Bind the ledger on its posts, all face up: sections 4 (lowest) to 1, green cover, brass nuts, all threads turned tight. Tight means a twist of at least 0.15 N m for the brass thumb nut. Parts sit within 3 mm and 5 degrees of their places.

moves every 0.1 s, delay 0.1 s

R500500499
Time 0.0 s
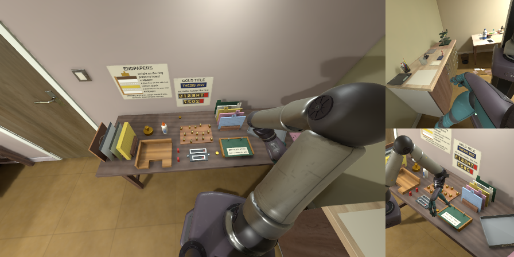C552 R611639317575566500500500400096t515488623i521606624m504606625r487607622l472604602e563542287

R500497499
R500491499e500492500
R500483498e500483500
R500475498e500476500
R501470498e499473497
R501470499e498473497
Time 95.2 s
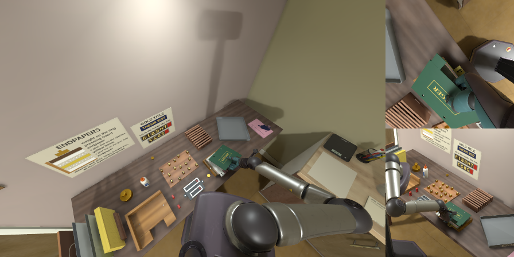C552 R563723353430538561533592480000t516547622i520561624m503558624r488555621l472558609e631634261

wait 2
R499497499
R498496498500501499500
R496494497500502497500
R494494497501504495500
R491494497502507492500t502523488
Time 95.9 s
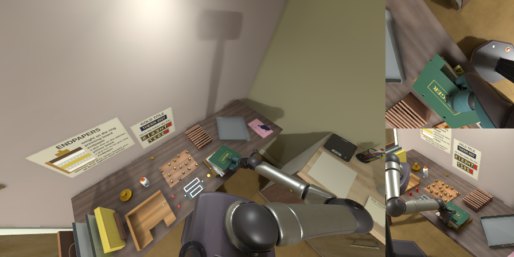C552 R562721353432539562535592480000t516547622i520561625m503558624r488555621l472558609e631634261

R489495497502509491500
R488497497502509490500
R489498497502509491500
R491498498502507493500
R494498499501505495500
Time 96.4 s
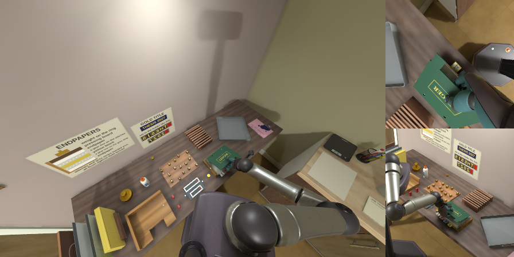C552 R558720352446546571544587477000t516547622i520561625m503557624r488554621l472558609e629643260

hold
Rt501522487i500483493m501491496
hold
R499499499501500500500
hold
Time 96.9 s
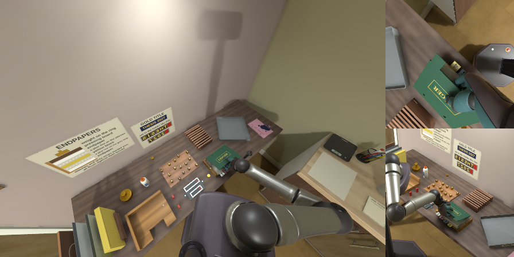C552 R558720352450547573546585476000t516547622i521561624m503557624r488554621l472558609e628647261

hold
R500500499
Rt500522488
R499501500500500499500
R498502501501499498500
R498504501
R499505499
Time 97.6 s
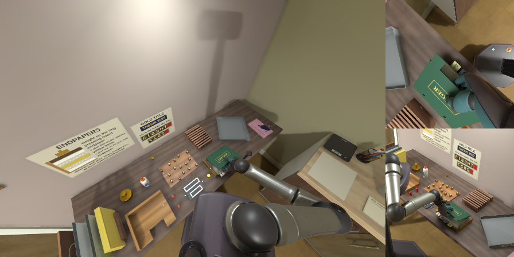C552 R557720352450547573547585477000t516547622i521561624m503557624r488554621l472558609e628648261

R499504498
R500503498
R500502498
R500501498
R499501498
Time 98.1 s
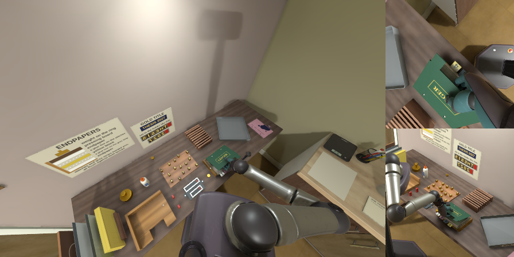C552 R557722352450547573548585478000t516547622i521561624m503557624r488554621l472558609e627649261

R499501498
hold
hold
Rt499522489i499483493
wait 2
Rt500511495i500491497m501496498r500499500
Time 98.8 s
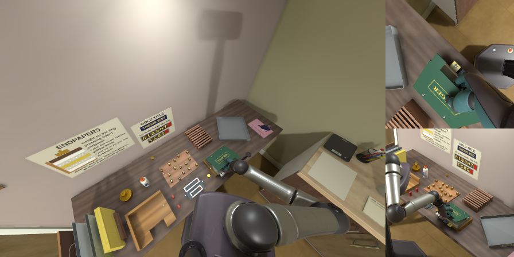C552 R557723352450547573548585478000t516546622i520561624m504557624r488554621l472558609e627649260

Rt501500500i501500500m500499500r500499500
Rt500498500i501502500m500502500r500502500l500502500
Rt500498500i500503500m500503500r500503500l500503500
Ri500502500l500503500
hold
R500500499499500500500
R500500499498500500500
R500500500495500501500
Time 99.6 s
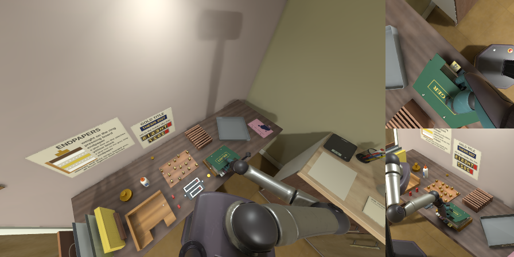C552 R557723352450547573548585478004t516544622i521565625m504561625r488557621l472561609e627649260

R499500500491501502500e501492514
R500500499489501502500
R502500497489501502500i500499500
R506500492491501502500i500496500
R511500485i500494500
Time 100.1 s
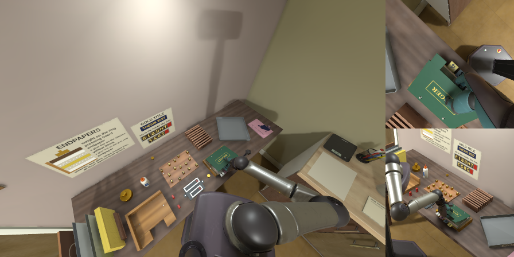C552 R558724351450555567546582467004t516544622i521564625m504561625r488558621l472561609e628645266

R515499478m500499500r500499499
R517499475t500500499
R518499475i500497499
R518499476t500501499i500497499
R515500479t500502499e502489476
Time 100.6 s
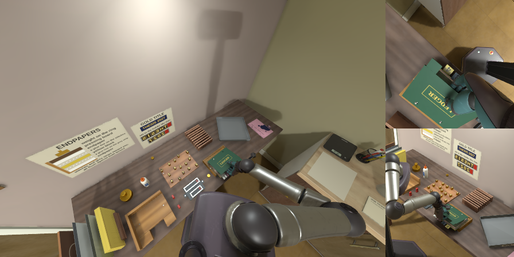C552 R564724343450557565544581463003t516542622i521560625m504560625r487558621l472561609e630639258

R511499484i500497499e501492481
R506499490e500496489
Rt500503499e500498494
Ri500497499
hold
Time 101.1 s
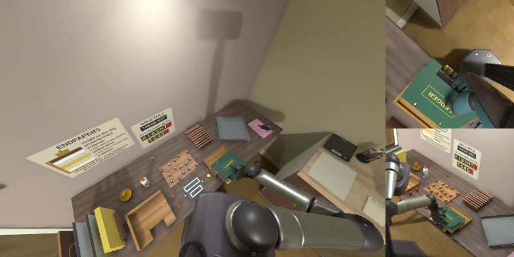C552 R569724337450557565544581463002t516542622i521559625m504560625r487558621l472561609e631636250

Rt500503499
Ri500496498
R499500500t500504499
R498500502
R497500504i499496499
R496499504
R496499504
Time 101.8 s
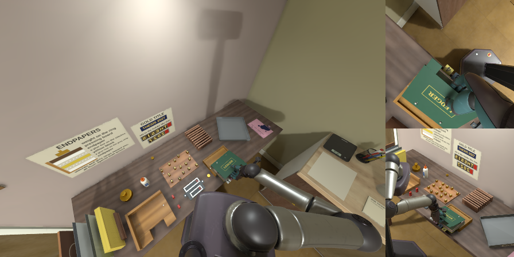C552 R568724337450557565544581462002t516543622i521559624m504560625r487558621l472561609e631636251

R496499504
R496500505
R496500505i500495498
R496500505
R496500504t500504498
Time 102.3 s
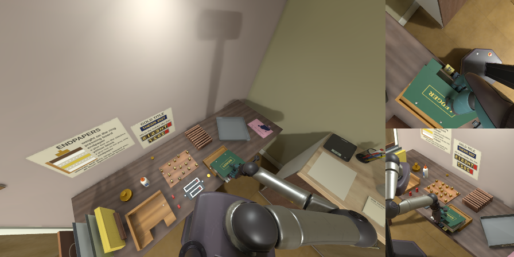C552 R567724340450557565544581462001t516543622i520559624m504560625r487558621l472561609e631637254

R496499504i500494498
R496499504
R496499504
R497500502t501504499
hold
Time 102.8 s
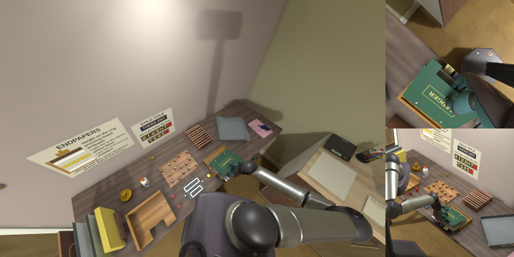C552 R566724341450557565544581462001t516543622i520559624m504560625r487558621l472561609e630638256

hold
R498500501t501505498
R496500504i501494499
R494499507
R493499509i500493498
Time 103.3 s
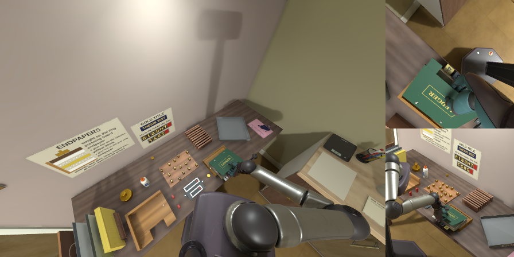C552 R565724343450557565544581462001t516543622i521559625m504560625r487558621l472561609e630639257

R492500511
R491500511
R492500511e497507513
R492499510t501506498e497507511
R494499508e497506509
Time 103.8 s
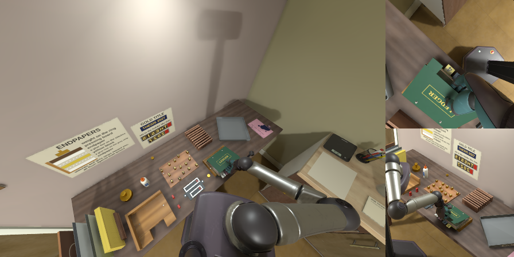C552 R561724347450557565544581462001t516543622i521558625m504560625r487558621l472561609e629641263

R495499506
R496500504
R497500503t500506497
R498499502i499493497
R499498501t500499499i499498498m500504500r500507500l500507500
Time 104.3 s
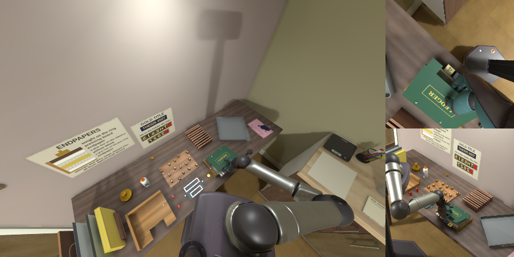C552 R560724350450557565544581462001t516543622i521558625m504560625r487558621l472561609e629643266

Rt500493500i500501498m500505500r500508501
Rt500489501i500502499m500505500
Rt500487502i501504500
Rt499490502i500504501r500502500
Rt499495502i501504501m500501501r500501500
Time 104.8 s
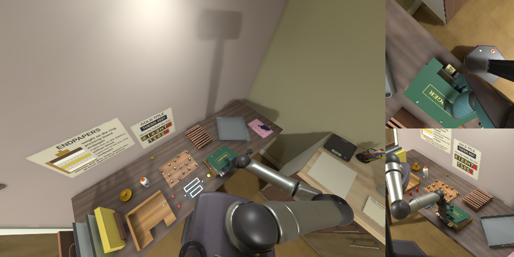C552 R559724350450557565544581462017t516532623i521562623m504565625r487565622l472568609e629642266

Rt500498501i500503501
Ri500502501
Ri500501501
hold
R500499499
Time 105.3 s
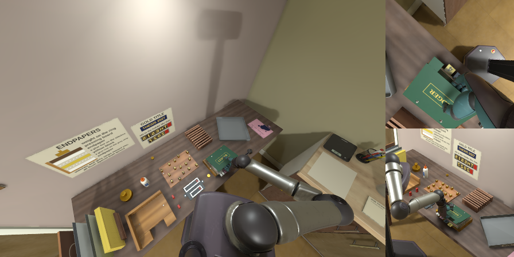C552 R559724350450557565544581462023t515528624i521567625m504566626r487566621l472568609e629642266

R500498498
R502498496
R504498493
R507499489i500499500
R509499487
R511499485
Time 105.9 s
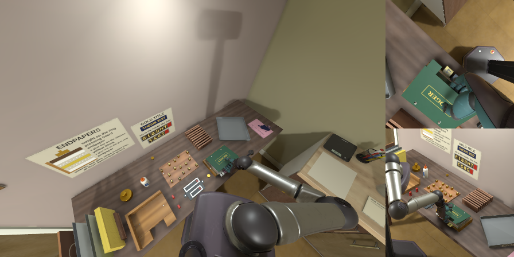C552 R561724347450557565544581462023t515528624i521567626m504566626r487566621l472568609e629641264

R511499483i500499500
R512500483i500499500e503493478
R512500484e502493480
R510500485e501494482
R506499490
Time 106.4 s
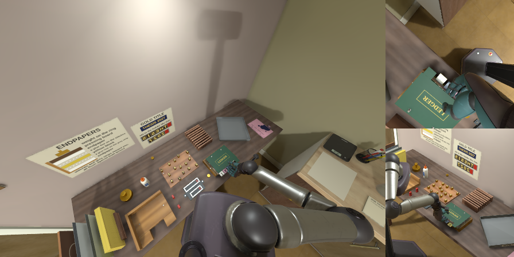C552 R567724341450557565544581463023t515528624i521566626m504566626r487566621l472568609e631638255

hold
hold
hold
R498497499497499499500t500494501i500506500m500506500r500506500l500507500
R495493499494499498500t500493501i500507500m500507500r500507500
R485484498484497497500
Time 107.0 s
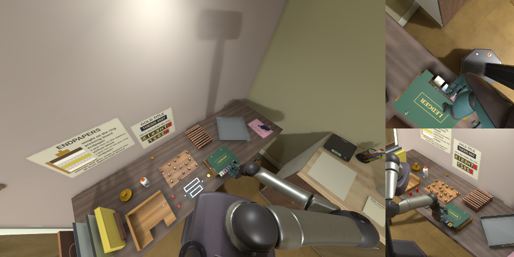C552 R568723339450558564545581462024t515527624i521566626m504567626r487567622l472569609e631636253

R473477496476496496500t500497500e497475563
R457472493475496496500
R445473489479498495500
R439482485487502489500
R441494484492505482500e458507590
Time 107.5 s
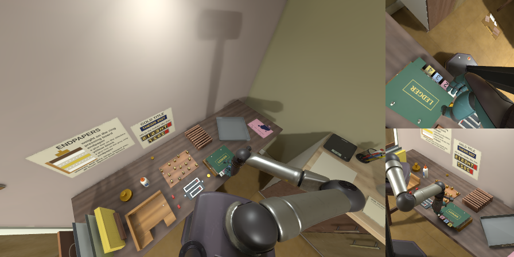C552 R555714335452577542551563442036t515521625i521572626m504573626r487573621l472575609e628627278

R450507488489505475500e441514597
R460515493483504472500e426519593
R469520497476502473500e424521577
R474521497474501478500
R480522497478501486500
